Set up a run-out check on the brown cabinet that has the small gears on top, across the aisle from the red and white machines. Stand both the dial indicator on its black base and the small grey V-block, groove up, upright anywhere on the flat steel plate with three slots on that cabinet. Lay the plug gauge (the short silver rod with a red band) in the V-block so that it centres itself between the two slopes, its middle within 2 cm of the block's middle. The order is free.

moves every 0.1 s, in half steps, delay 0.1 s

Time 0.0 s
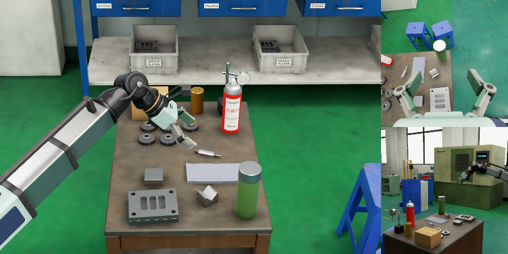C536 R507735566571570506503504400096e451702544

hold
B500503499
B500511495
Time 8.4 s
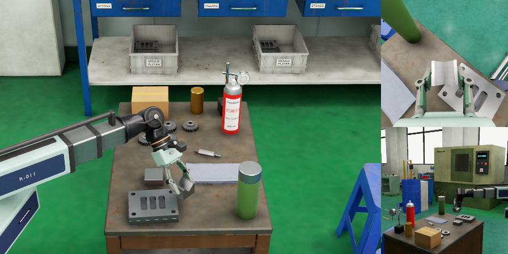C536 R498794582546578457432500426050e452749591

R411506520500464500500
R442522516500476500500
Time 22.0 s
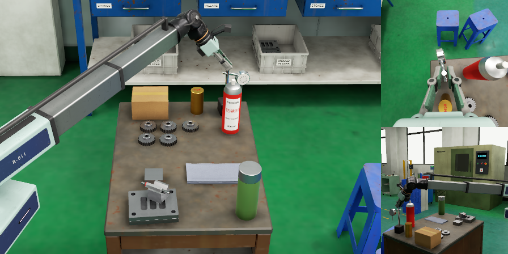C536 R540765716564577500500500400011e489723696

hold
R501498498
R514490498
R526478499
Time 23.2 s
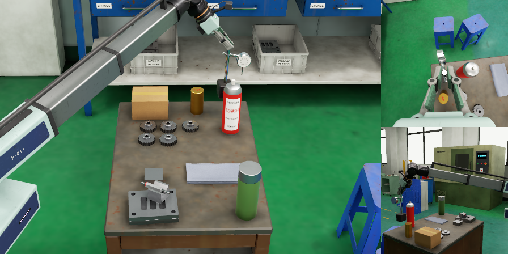C536 R538739711564577497494500400012e487700693

R410428403498514499500
R410442393500514497500
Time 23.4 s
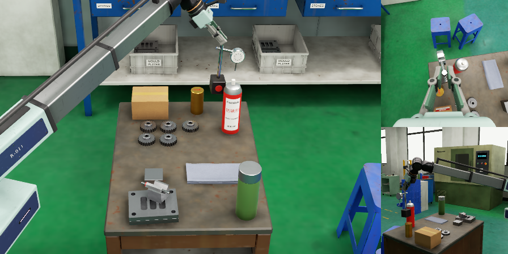C536 R531731704563577494491500400012e481693687

R414460386500514500500
R417472378500514500500
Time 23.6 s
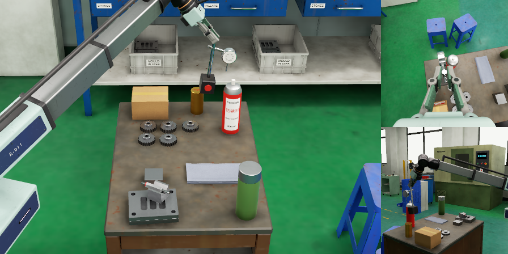C536 R524727695563577491487500401012e473689681

R423484373498516499500
R429494370498516499500
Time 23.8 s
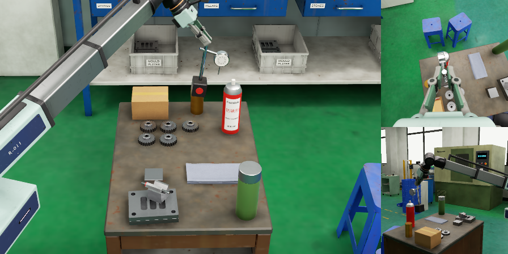C536 R517725686563577489483500401012e467688672

R433500368498516499500
R437506366500514500500
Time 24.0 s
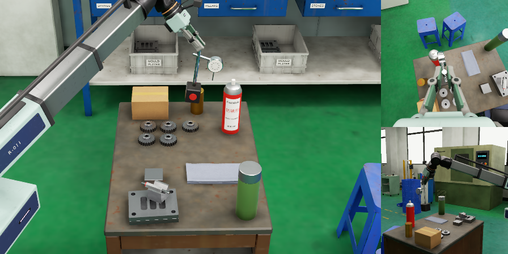C536 R511724675563577486478500402012e461688663

R439510365500514500500
R442512365500514500500
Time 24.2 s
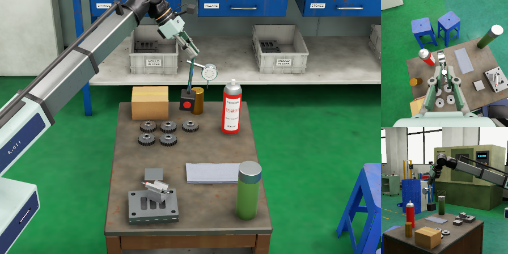C536 R506725663562577483474500403012e457689654

R445514365498516499500
R448516364498516499500
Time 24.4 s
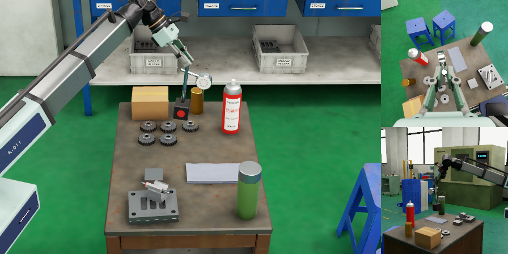C536 R501727652561577481470500404012e452691644

R449516363498514499500
R449516363500514500500
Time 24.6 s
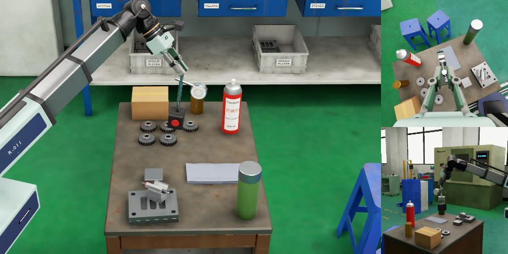C536 R498728643560577479467500406012e448693634

R449514363501514498500
R452514362500516500500
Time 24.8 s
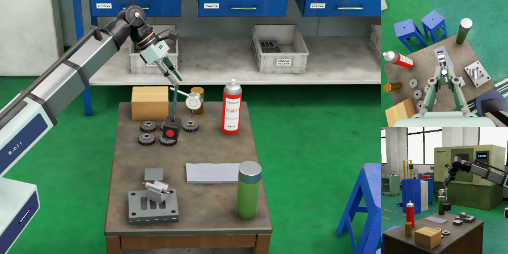C536 R493731629559577476462500407012e444695624

R452510362498516499500
R453504361498516499500
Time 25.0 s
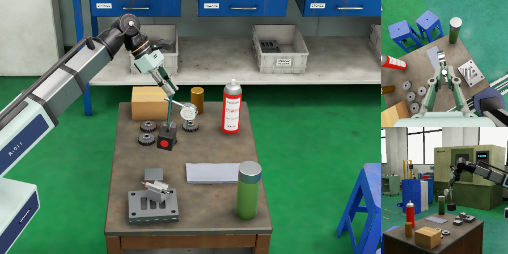C536 R489733617558577474458500409012e441698614

R453494361498514499500
R454486359498514499500
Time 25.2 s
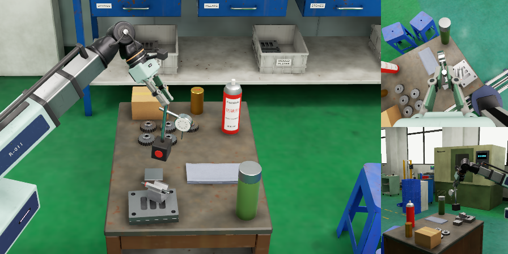C536 R486734606557577471454500411012e437699605

R455476362498516499500
R457476366498516499500
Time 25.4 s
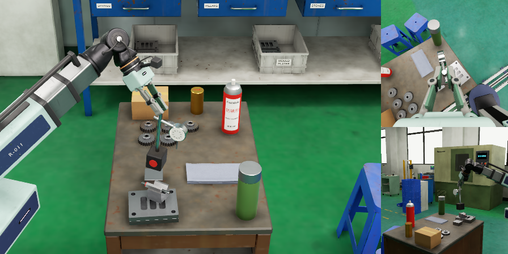C536 R482734594556577469451500413012e434699595

R462508385498514499500
R471548410498512499500
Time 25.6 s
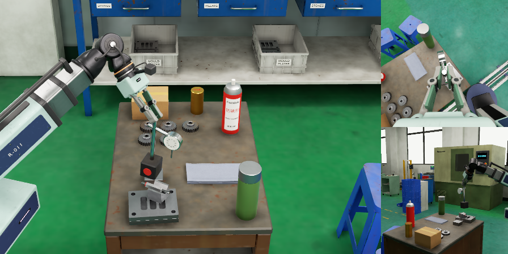C536 R479732582554577466447500415012e431699586

R483578444500510500500
R489582471
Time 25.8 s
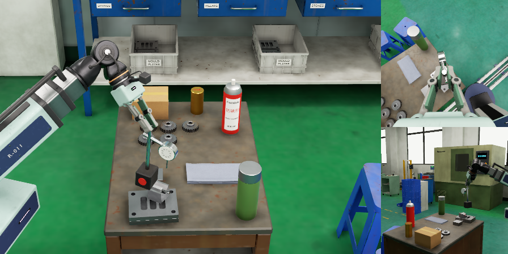C536 R476735573553577464444500417012e429702579

R495566491
R496548499
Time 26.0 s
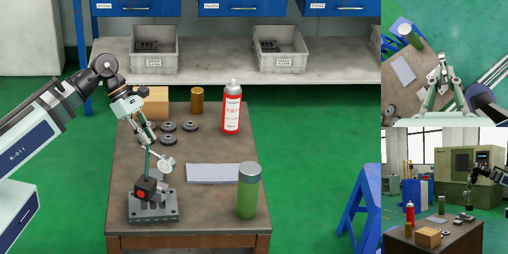C536 R476743570552577463442500419012e428708576

R497524500
hold
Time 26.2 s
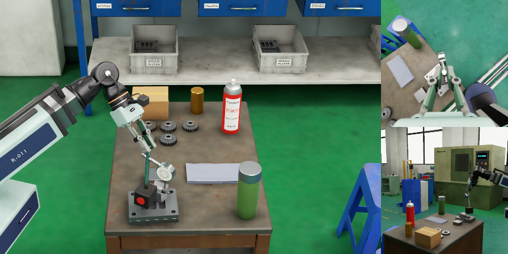C536 R475748569552577463442500419012e428713576

R497496500
hold
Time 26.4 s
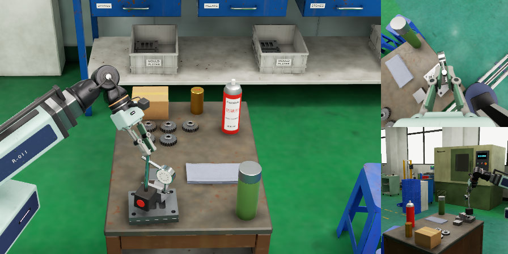C536 R475750569552577463442500419012e428714575

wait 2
R496492502500502497500
hold
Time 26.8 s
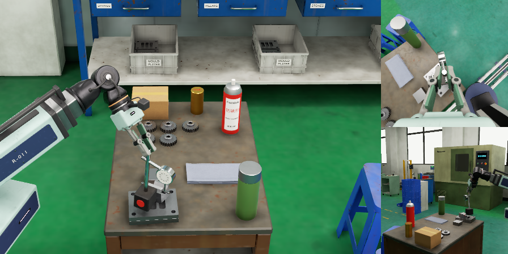C536 R475750569552577463442500419011e427714575

R496492499
R496492499498500499500
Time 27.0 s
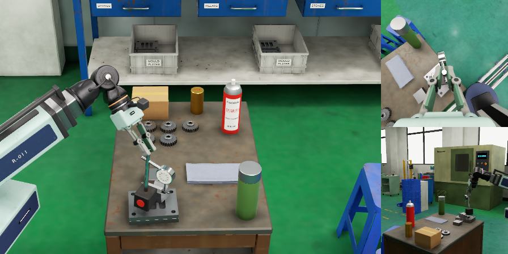C536 R475750569552577462441500419012e427714576

hold
R497492500
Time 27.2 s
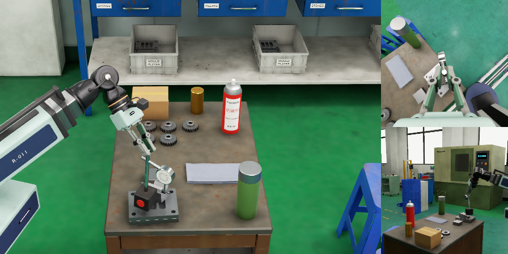C536 R475750569552577462441500419012e427714576

hold
hold
R500504500
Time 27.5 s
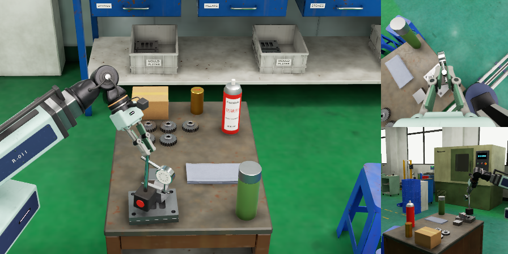C536 R475750569552577462441500419012e427714576

R502516501
R500522503
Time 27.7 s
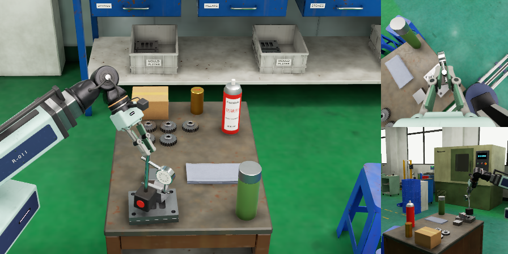C536 R475751569552577462441500419012e427715576

R495520504
R487510507
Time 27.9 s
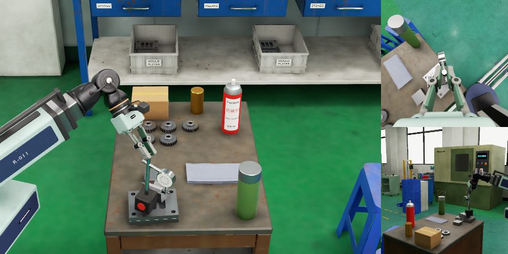C536 R476754569552577462441500419012e427717576

R479502511
R476498515
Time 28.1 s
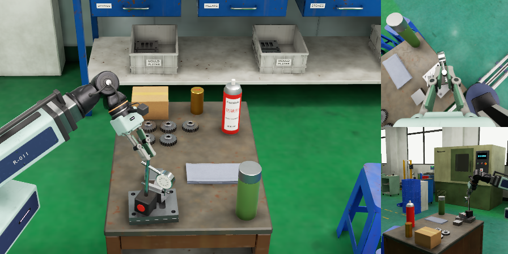C536 R475755570552576462441500419012e427718576

R477504513502500501526
R484504508
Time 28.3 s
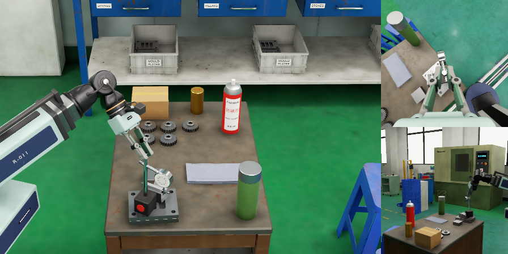C536 R473755571552576462441500419012e425719577

hold
hold
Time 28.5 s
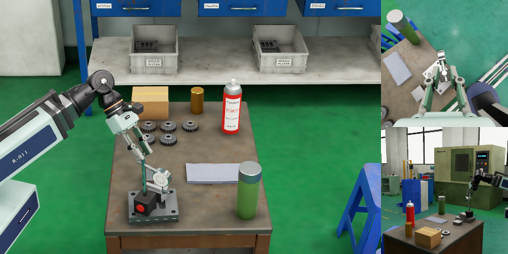C536 R471755572552577462441500419034e424719577

hold
hold
